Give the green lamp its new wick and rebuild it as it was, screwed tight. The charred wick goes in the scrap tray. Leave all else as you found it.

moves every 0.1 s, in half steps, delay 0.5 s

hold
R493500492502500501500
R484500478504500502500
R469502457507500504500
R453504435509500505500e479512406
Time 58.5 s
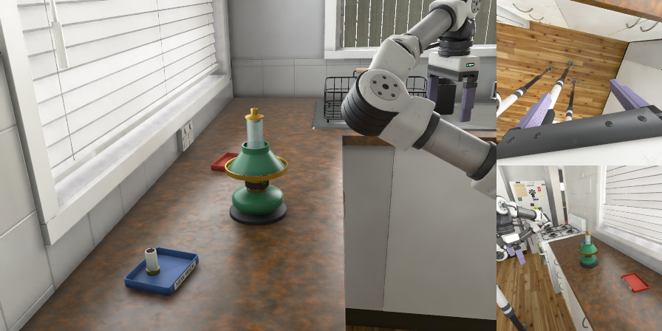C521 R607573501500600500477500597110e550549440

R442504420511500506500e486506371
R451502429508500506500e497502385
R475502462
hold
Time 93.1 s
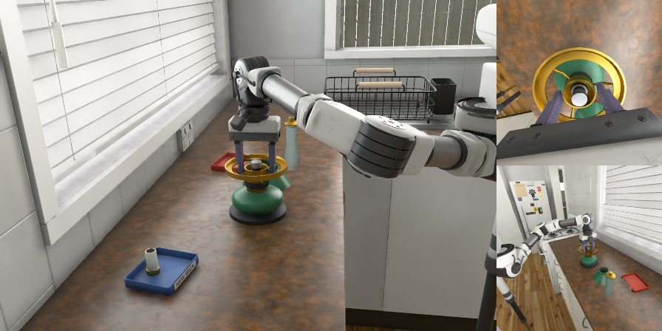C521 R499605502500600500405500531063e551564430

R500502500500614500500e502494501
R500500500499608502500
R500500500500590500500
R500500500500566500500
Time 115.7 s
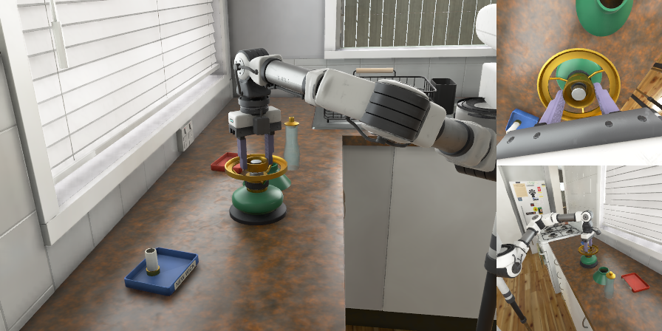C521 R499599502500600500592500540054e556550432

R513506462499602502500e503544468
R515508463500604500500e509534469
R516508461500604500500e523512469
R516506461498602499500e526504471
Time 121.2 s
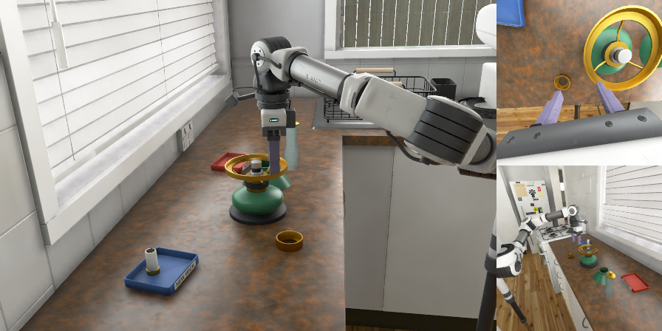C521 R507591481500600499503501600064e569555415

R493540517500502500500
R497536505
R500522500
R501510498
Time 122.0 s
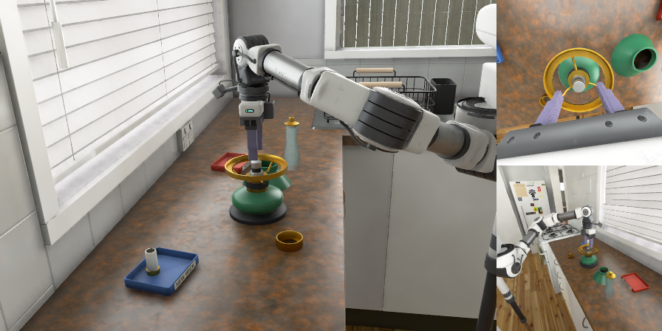C521 R499594502500600499517501599064e553554432

R496534498
R496552498
R500558500
R500548500
R500530500
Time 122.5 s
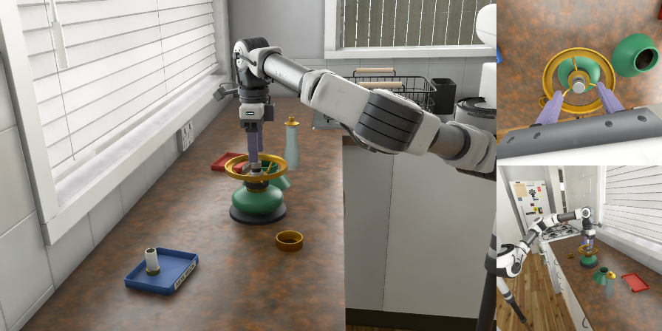C521 R499595502500600499517501599064e553555432

R501516498
hold
R500500500
R500498500500500500475
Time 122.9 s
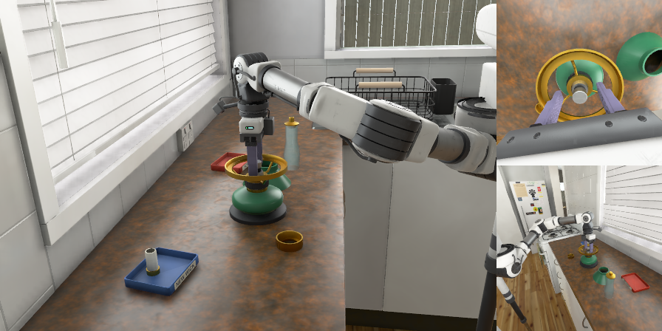C521 R499604502500600499517501599064e552559430

hold
hold
hold
hold
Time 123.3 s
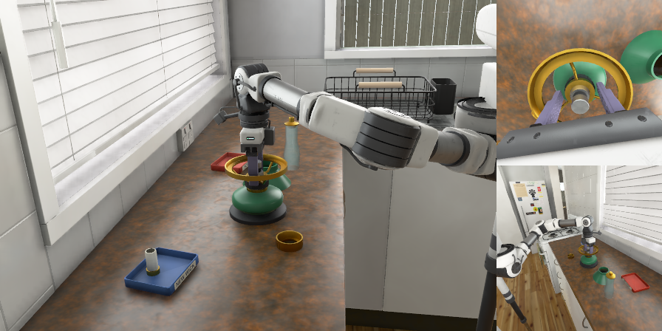C521 R499608501500600499517501599064e552561429

hold
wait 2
R499484502
R499464502
R500434500
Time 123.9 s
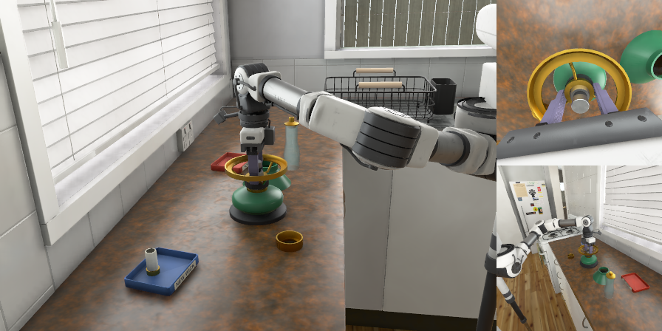C521 R499608501500600499517501599051e552561429

R500416500
R487422495
R469444491
R439478484500496500500
R417504477500494500500
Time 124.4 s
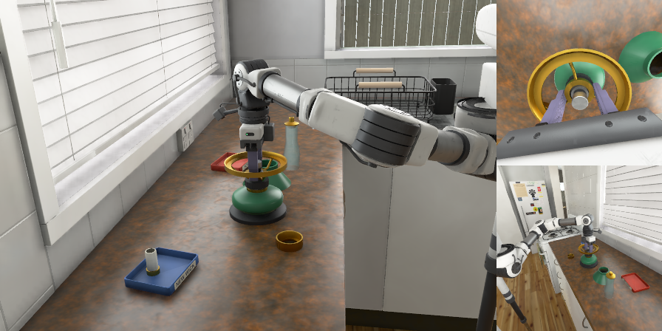C521 R499605502500600499517501599051e552560430

R406526473500494500500
R406540473502494501500
R414556475501494503500
R423570478499492502500
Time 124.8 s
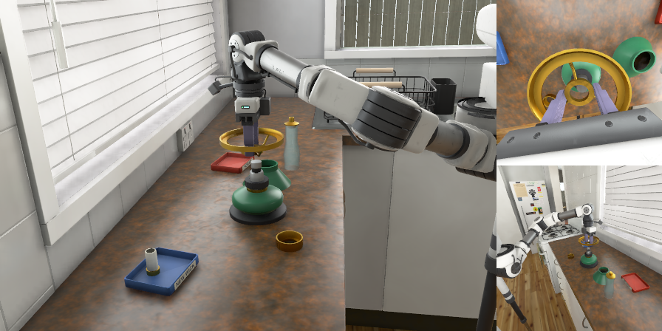C521 R496590500500600499517501599051e553554434

R431580482499492502500
R435586482499494502500
R441590483499494502500
R450588488
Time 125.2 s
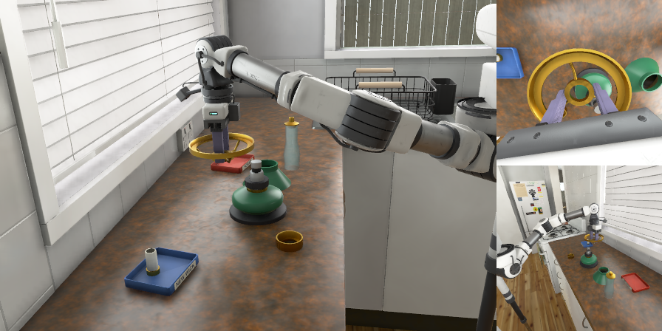C521 R478593495501600500512500599051e546557441

R470572493499496502500
R487550495
R498524499
hold
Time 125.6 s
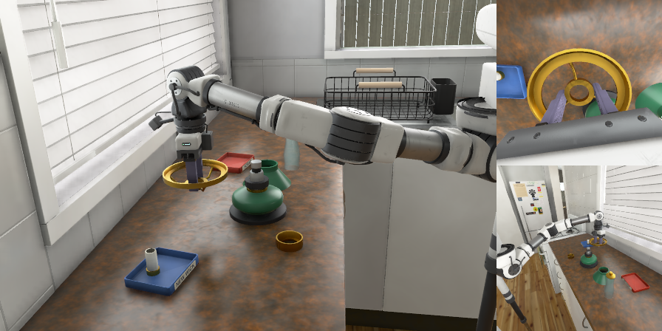C521 R463609491501600500508500600051e541566447

hold
hold
hold
R500514500
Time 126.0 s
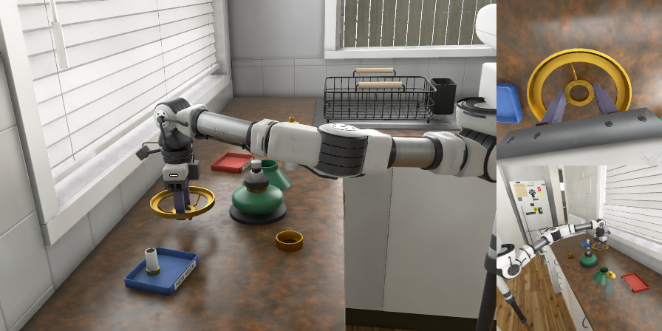C521 R456624489500600499505501600051e538574450

R498526499
R498530499
R500522500502500501512
R500512500
hold
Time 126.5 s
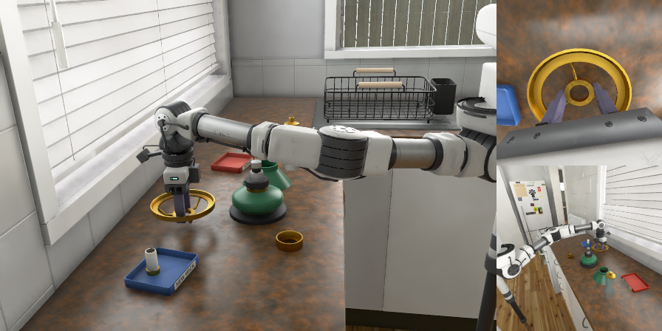C521 R456625489500600499505501600051e538574450

hold
hold
hold
hold
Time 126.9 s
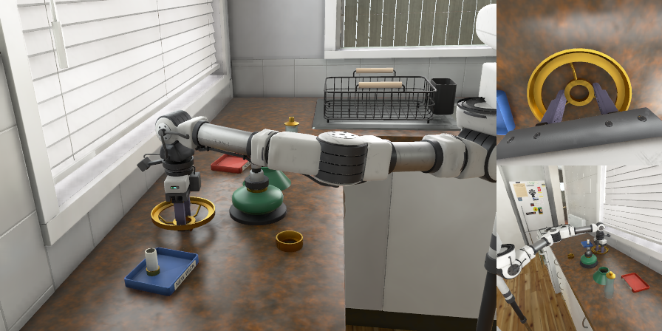C521 R456630489499600500505500600051e538577449

hold
R501484498
R501462498
R504426500500502500500
R514402503500506500500
R539400511500518500500
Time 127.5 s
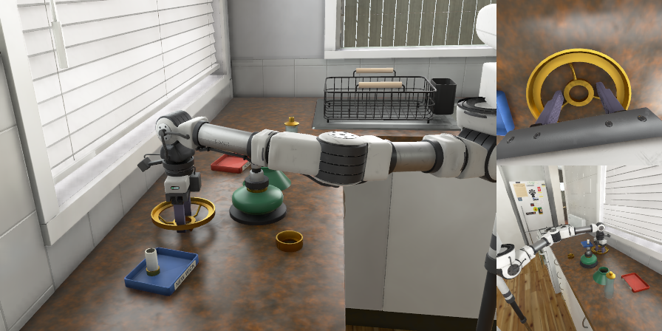C521 R456630489499600500505500600063e538577449

R565412518498530499500
R581422522498536499500
R586426525500538500500
R591432525501538498500
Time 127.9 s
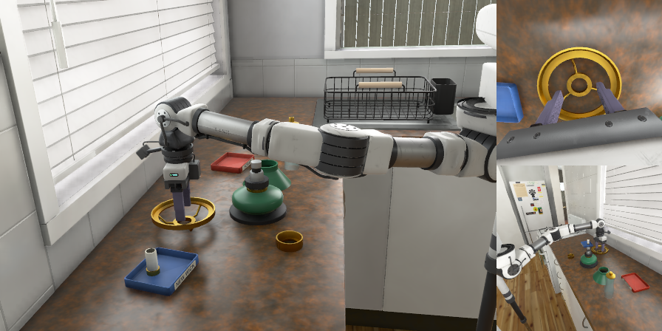C521 R457620489500600500506500600063e538573450

R595436525501540498500e534462466
R599446527501538498500
R596458528500536500500
R577486522498528499500
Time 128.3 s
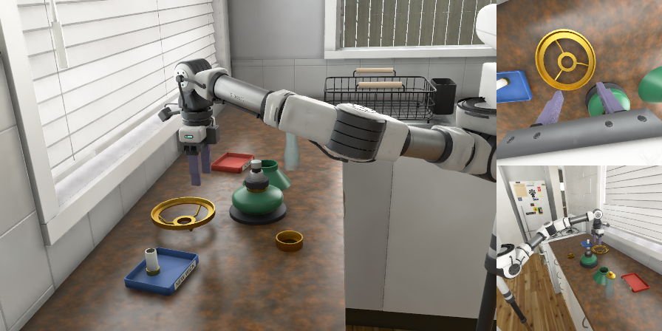C521 R470601493499600499527501596063e543563444

R552514513499520497500
R525536508
R507542504501504498500
R502528501
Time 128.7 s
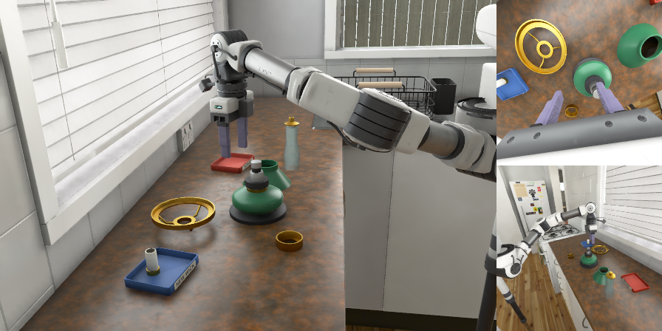C521 R490589499499600500552500586063e550555437

hold
R500500500
hold
hold
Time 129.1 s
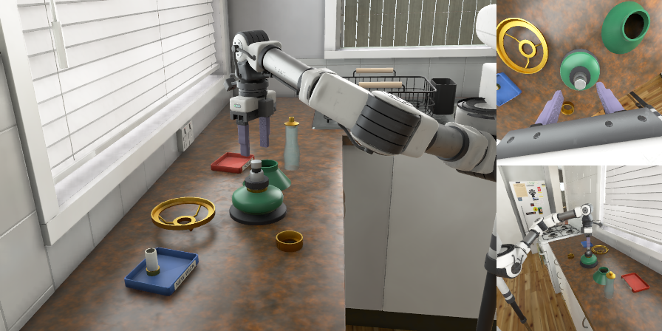C521 R499592501500600499562501579063e552556432

R499510502
R501524503
R499546502
R498562499
R500562500
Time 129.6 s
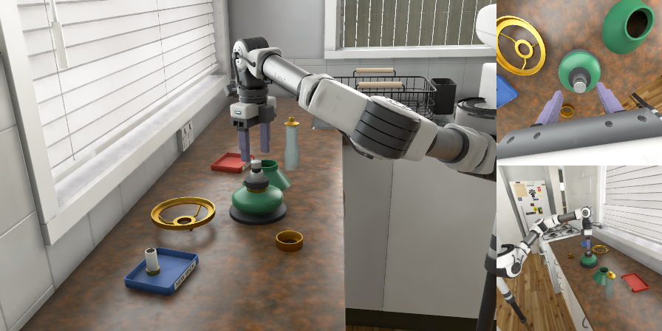C521 R499594501500600500562500578063e552558432

R500552500
R500538500
R500526500
R500512500
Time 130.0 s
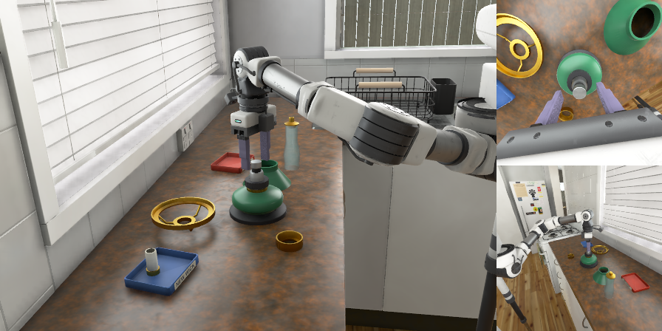C521 R499601502500600499562500578063e552560431

hold
R500500500
R500500500500500500479
hold
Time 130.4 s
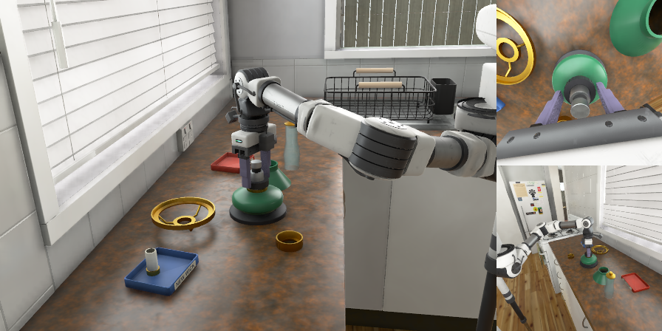C521 R499611502500600499562500578063e551566429

hold
hold
hold
hold
hold
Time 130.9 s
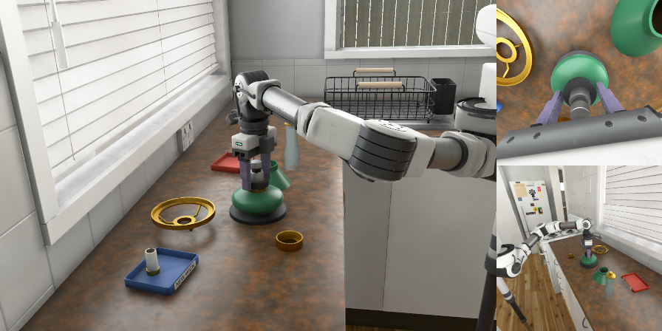C521 R499612502500600500562500578063e551566429

hold
R500506500
R498512499500496500500
R498514499500476500500
R498514499500452500500
R500514500500422500500e507480499
R500514500500398500500
R500512500500386500500
R499512502500384500500
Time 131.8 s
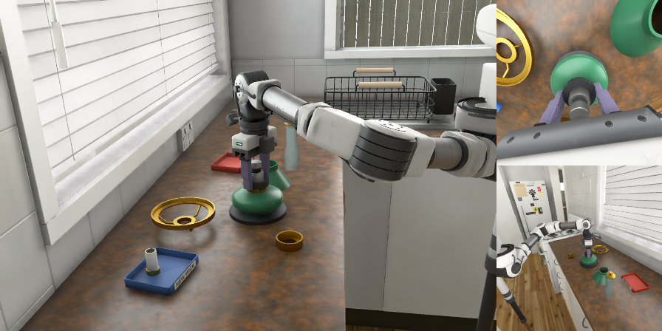C521 R499612502500600500562500579055e551566429

R499510502500386500500
R499510502501386498500e504490502
R499510502501386498500e500500500
R499508502500384500500e502494501
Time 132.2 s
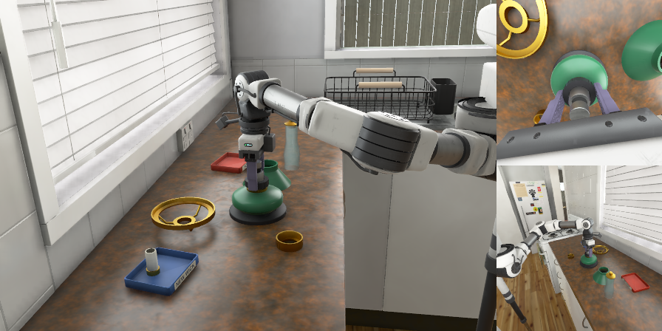C521 R499612502500600500516500599055e552562429

R498508504501384498500e496510498
R498506504501386498500e496508500
R498506504501386498500e499500502
R498504504501386498500e498506499
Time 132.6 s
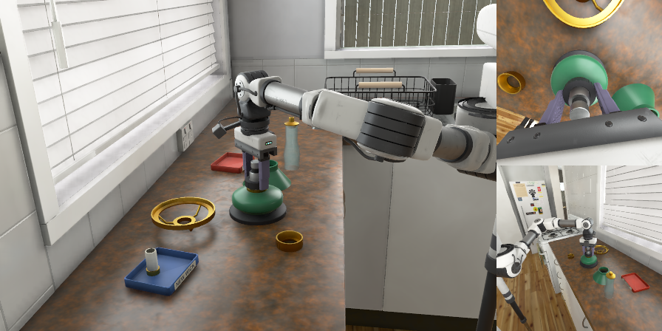C521 R499612501500600499439500579055e554558429

R498504504500386500500
R498502504500386500500e498504499
R499502502503384499500e496510498
R499502502502384501500
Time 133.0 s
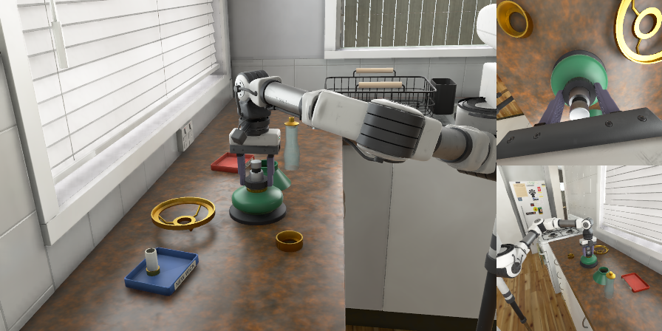C521 R499612501500600499400500509055e554558429

R499500502502386501500e498506499
R497500501502386501500
R497500501502386501500e502496501
R497500501502386501500e498504499
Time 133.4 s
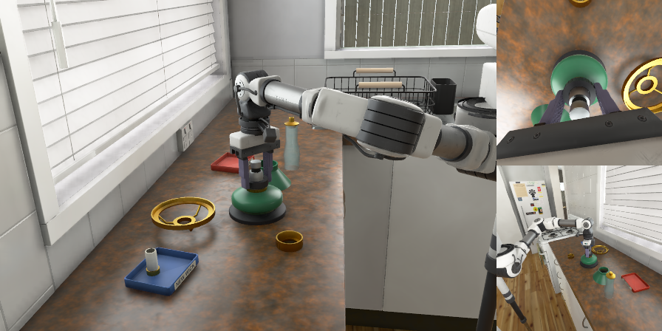C521 R499612501500600499425499434055e554557430

R497500501500386500500
R498500499500386500500e501502498
R498500499502386501500e499506497
R498500499500386500500
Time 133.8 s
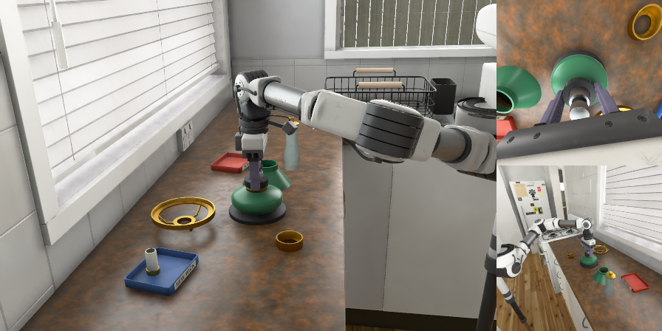C521 R499612502500600499497499400055e554558430

R500500500500386500500e507478504
R500500500500390500500e503498499
R501500498500410500500e499508497
R501500498500436500510
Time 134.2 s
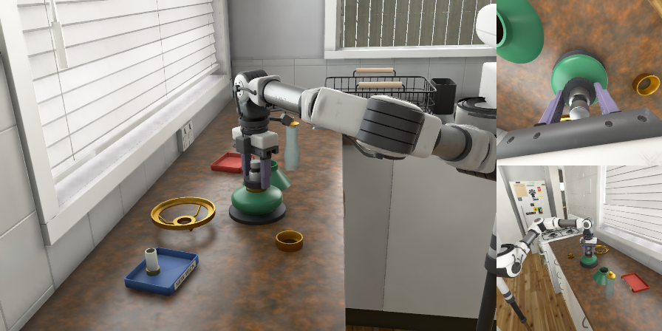C521 R499612502500600499572499430055e554557430

R501500498500466500508
R501500498500488500500
R500500500500498500500
hold
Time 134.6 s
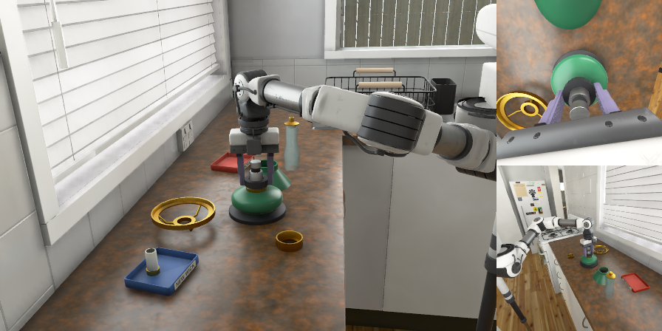C521 R499612502500600500600500504055e554556430

hold
hold
hold
hold
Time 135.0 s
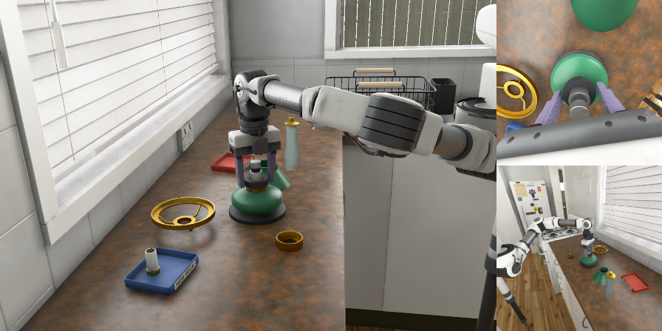C521 R499612502500600500594500534065e554555430

R500500500500522500500
R500500500500548500500
R500500500500578500500
R500500500500600500500
R501500498500612500500
